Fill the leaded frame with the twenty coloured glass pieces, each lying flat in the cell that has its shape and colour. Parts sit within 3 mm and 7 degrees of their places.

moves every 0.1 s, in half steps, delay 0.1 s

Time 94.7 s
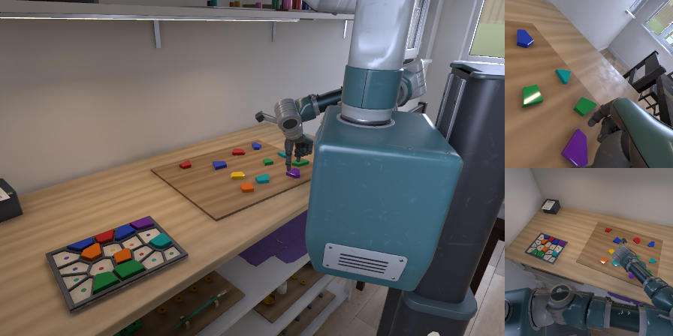C525 R537612502501600501551499586042t515508624i515585626m507544574r490540566l478539560e602536470

hold
hold
R508514499500500503500
R516530500t501503500i500499500
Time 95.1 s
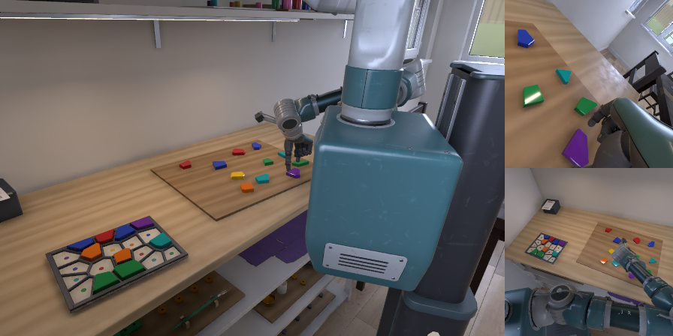C525 R537612502501600501551499586042t515508624i515585626m507544574r490540566l478539560e601536470

R514534499t501505500i500497500
R504528498t500505500
R500516497t500504500i500496500
R498506499t500504500i500496500
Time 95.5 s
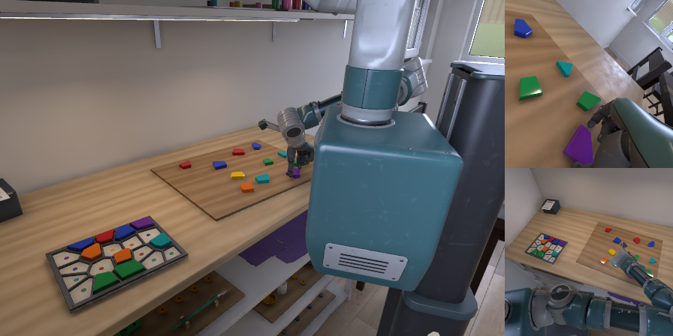C525 R539619503500600501551500586036t515512624i515583626m507544574r490540566l478539560e602535470

Ri500496500
Rt500503500i500495500
Rt500504500i500495500
Rt500499500i500499500
R500496497t500504500i500495499m500500499r500500499l501500499
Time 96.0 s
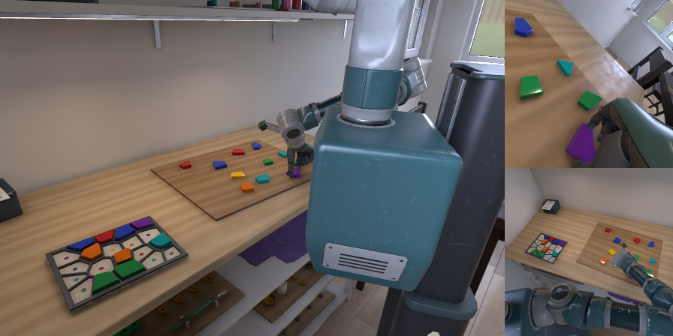C525 R539619503500600501551500586031t515515624i515578626m507544574r490540566l478539560e601535471

R500478497t501509499i501491499m500500497r500500497l501500497
R494456498t501511499i501490499
R469446497500494500500t501512499i501490499m500500497r500500497
R440452494500486500500m500500497r500500497l501501497
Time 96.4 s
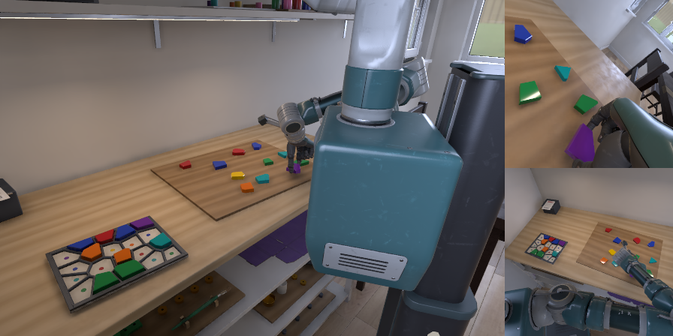C525 R538613503500600501550499586030t515516624i515577626m507544571r490540564l479539557e602535469

R411468491500480500500m500500497
R395482488500478500500i500489498m500500497r500500497
R391492484500476500500t500511498m500500497r500500497l500500498
R392496480500476500500
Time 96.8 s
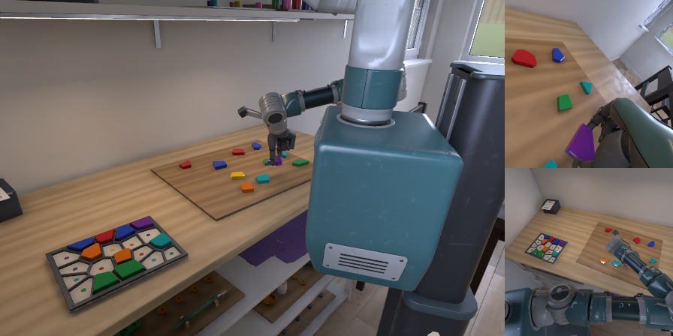C525 R519607501500600500537500593029t515516625i515577625m507544568r490540561l479540555e593539476

R393498476500478500500m500500497r500501497l500500498
R392500473500478500500
R395500470500478500500
R396500465502478501500i502490499m500501498r499501499l500501499
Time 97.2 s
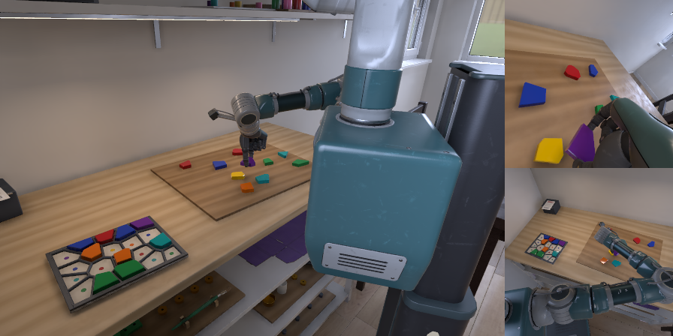C525 R496607496500600500521500598029t515516624i514577625m507544564r490541558l479540552e575548485

R398498459502478501500
R401500456500476500500e410526508
R402500452500476500500r500501499l500501499e412522502
R405498449502478501500
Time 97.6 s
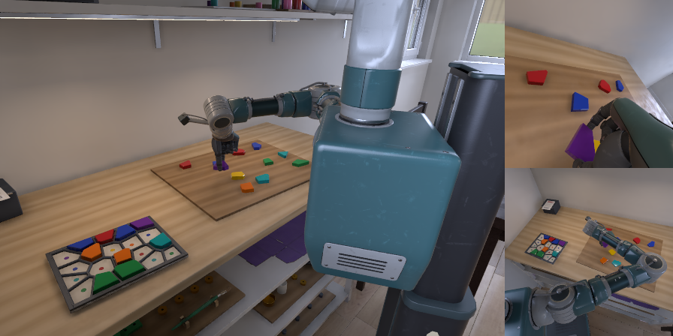C525 R475607488501600500504500600030t515516624i515577626m507545563r490541557l478541552e555556488

R410500443500478500500
R409498440500478503500
R410498436500478503500
R414498431500478500500
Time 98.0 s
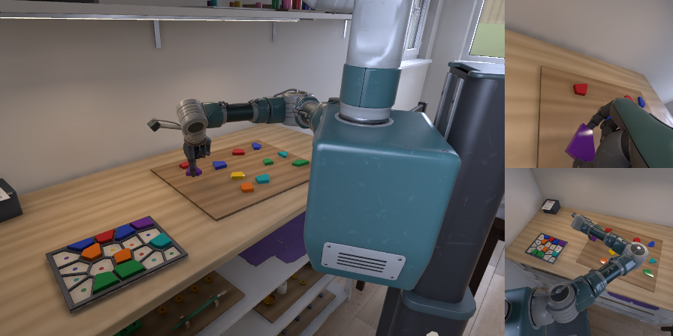C525 R455607476500600500488500599030t515516624i515577626m507545563r490542556l478542551e535561487

R418498426500476500500e418506473
R422498425500476503500
R426498420500478503500
R431498417500478500500
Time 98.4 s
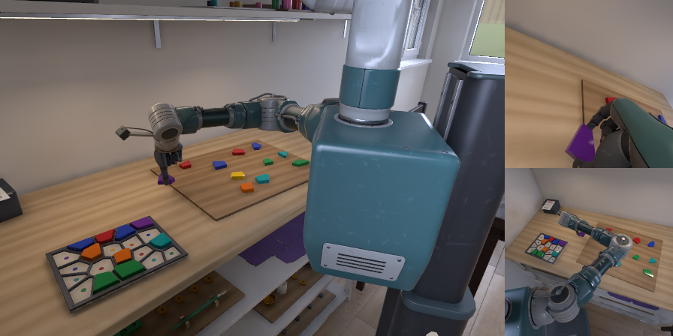C525 R437607461500600500471500596030t515516624i515577626m507545563r490542556l478542551e517564481

R434498414500478500500
R437498411499478502500e433504455
R439500407499476502500e436502452
R443498406500476500500e437502447
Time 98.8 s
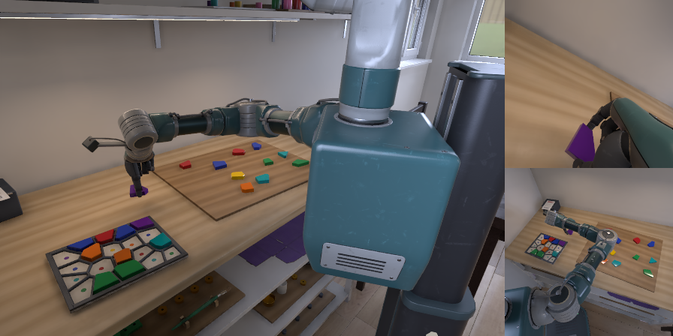C525 R423607443500600500456500590030t515516624i515577626m507545563r490542556l478542551e502565471

R449498402500478500500e440504444
R453498401500478503500e446498447
R456500400500478503500
R458502400500478500500
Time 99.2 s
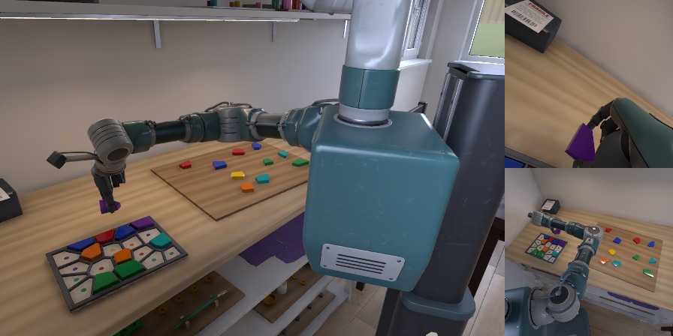C525 R411607422500600500442500581030t515516624i515577626m507545563r490542556l478542551e489565460

R461506397500478500500
R465512398499478502500
R472516409499480502500e468506442
R479520422499482502500e474504450
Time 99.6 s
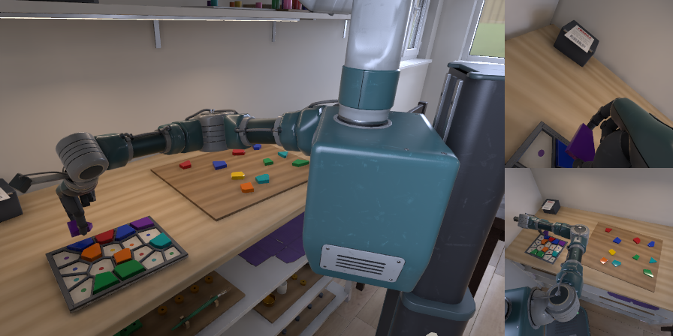C525 R403609401501600500429500571030t515516624i515577626m507545563r490542556l478542551e479567446

R486518444500486500500e486504467
R494518466500492500500
R497508485
R501502493499498502500t502511499r500501499
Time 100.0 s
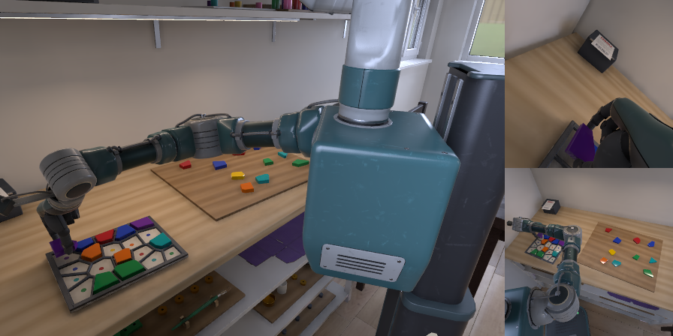C525 R400613391501600500424501565030t515516624i515577626m507545563r490542556l478542551e475567438

hold
hold
hold
R501500498
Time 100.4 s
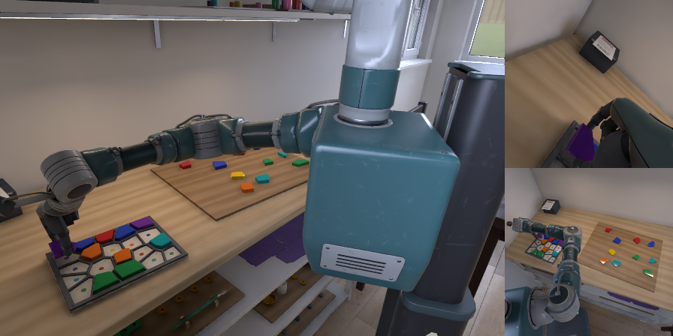C525 R400613391500600499423501564030t516516624i515577626m507545563r490543556l478542551e475568438

hold
R503500500
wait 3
R503508497
R504518498
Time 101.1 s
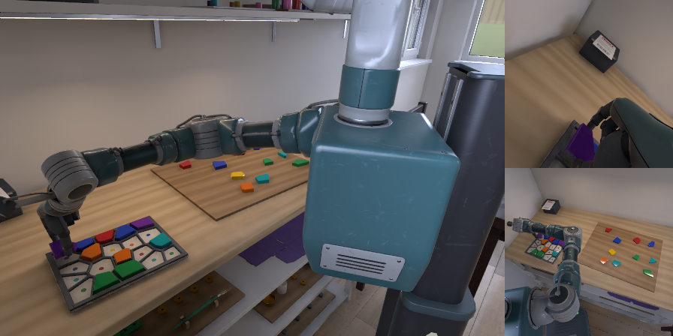C525 R400613391500600499423501564030t516516624i515577626m507545563r490543556l478542551e475568438

R504522498
R501518498t500508499i500492499
R501512498t500503500i500497500
Rt500499500i500501500
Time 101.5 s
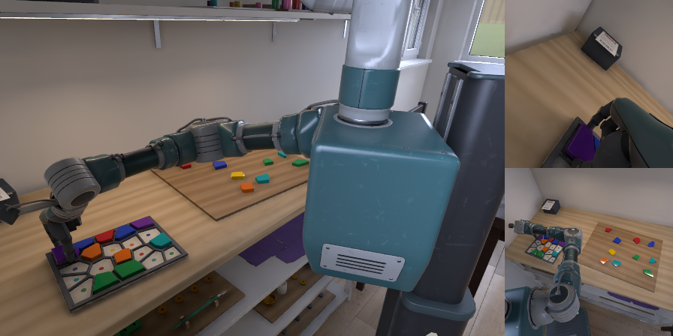C525 R401617391500600499423501564030t516516624i515577626m507545563r490543556l478542551e476570438

Rt500499500
Rt500498500i500502500
Rt500498500i500503500
Rt500496500i500505500
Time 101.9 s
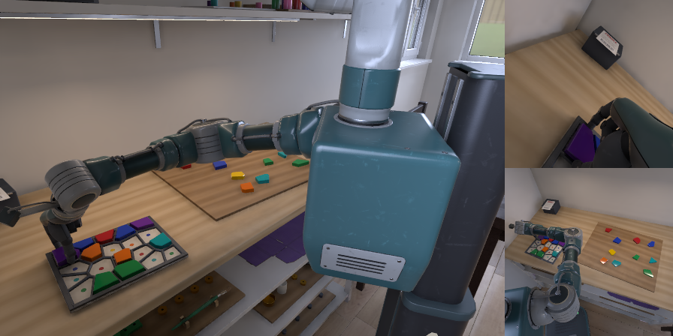C525 R401618391500600499423500564032t515514625i515578626m507545563r490543556l478542551e476571438

Ri500505500
Rt500498500i500505500
R501496498
R501476498i501500500m500499504r500499504l500499503
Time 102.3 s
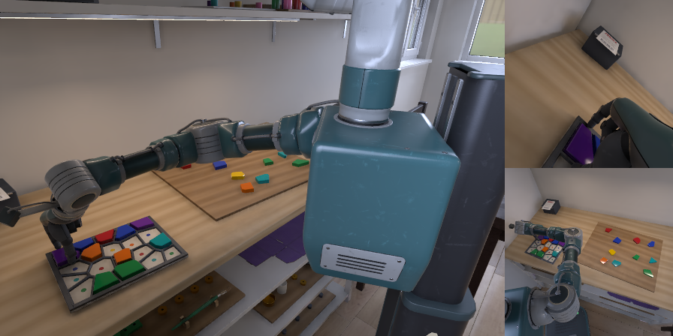C525 R401618391500600499423500564038t515511625i515583626m507545563r490543556l478542551e476571438

R504454501502502501500t500496500i500502500m500499506
R518450525r500498507l501498506
R535458555500504500500m500500506r500499503e524478556
R550472581500506500500i500501500m499500506l500500503
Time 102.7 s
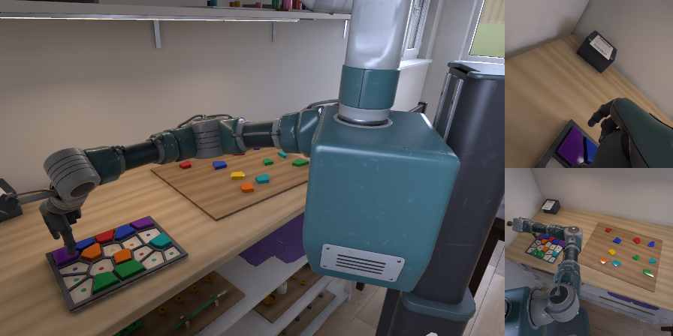C525 R402611393499600500424500565042t515508625i515586626m507544568r490541560l478540554e476568440

R558484590501508498500r500500502l500500502
R558494593501506498500l500500502
R558498593501506498500m500500501l501499502e567494579
R560500594500506500500r500500502
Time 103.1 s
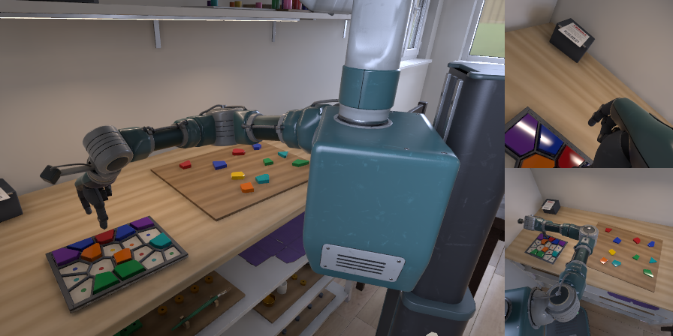C525 R413607412499600500427499568043t515507625i515586626m506544574r490541563l478540558e487566457

R560498594500508500500r500500502
R560500594500508497500
R558500593500506497500
R558498593500506500500e592488556
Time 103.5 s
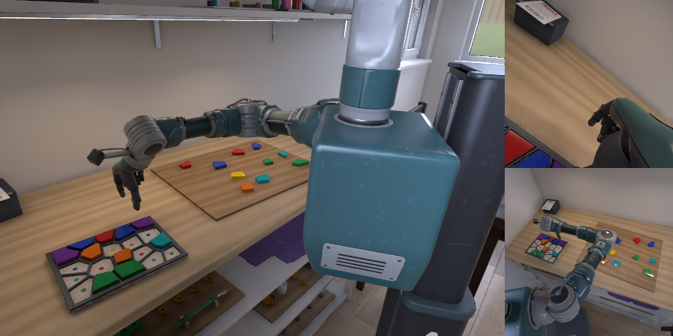C525 R426607432500600500431500572043t515506625i515586626m506544574r490541565l479539559e503565472

R560498594500506500500e594484550
R560498594501506498500e596484544
R560500594501506498500e595486535
R560498594500508500500e598480530
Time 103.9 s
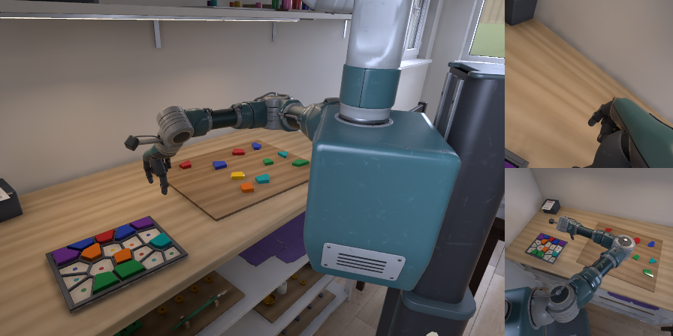C525 R438607453500600500434500575044t515506625i515586626m506544574r490541565l479539559e523563483

R560498594500508500500
R560498594502506501500
R560500594503506500500
R560498594501506498500
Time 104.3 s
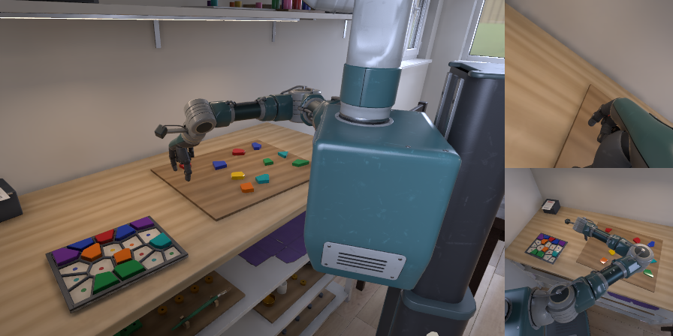C525 R450607473499600500437500578044t515506625i515586626m506544574r490541565l479539559e543558488

R558496593500508500500
R560498594500508500500
R560500594500506500500
R560498594502506501500
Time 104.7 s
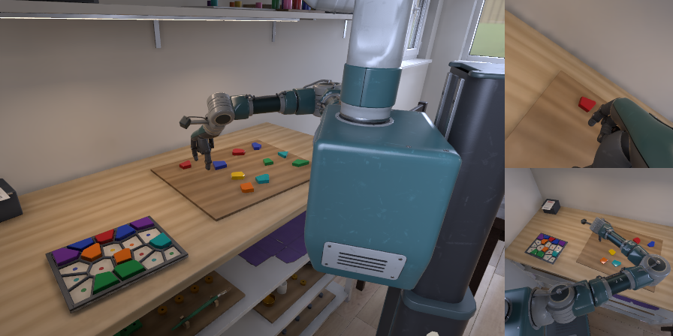C525 R463607494500600500442500581044t515506625i515586626m506544574r490541565l479539559e560554488

R561498593502506501500
R561498593500506500500
R560498594501508498500
R560498594503508500500e535492493
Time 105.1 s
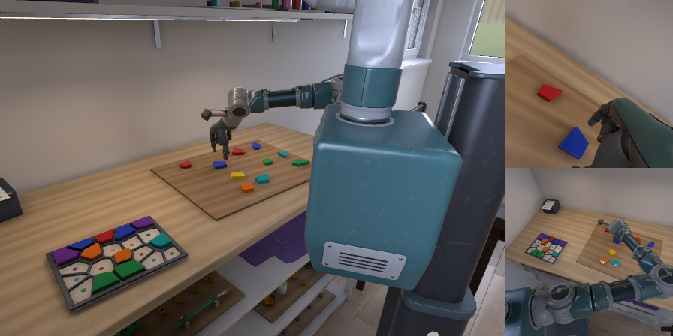C525 R475607514500600500445500584044t515506625i515586626m506544574r490541565l479539559e572549486

R560498594502506501500
R560498594500506500500
R561498593500508500500
R559502591502508501500
